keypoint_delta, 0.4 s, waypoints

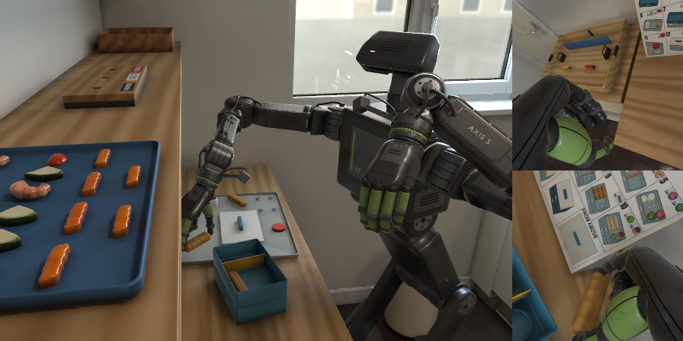R -152 601 948, -2 100 -1, -62 -2 -79, 58, tips 15 -2 125, 15 97 126, 6 44 69, -10 41 62, -22 40 56. L 205 367 640, 1 100 0, 62 -1 78, 18, tips 15 -30 125, 21 -63 125, 5 -63 125, -12 -63 122, -27 -66 109. Base. Camera 740, 0 40 92, 100 0 0

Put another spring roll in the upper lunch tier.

R560499459467499498535499497t500503500i500497501m500500500r500500500l500499500 L500500500t500500500r500500500l500500500 B500500500
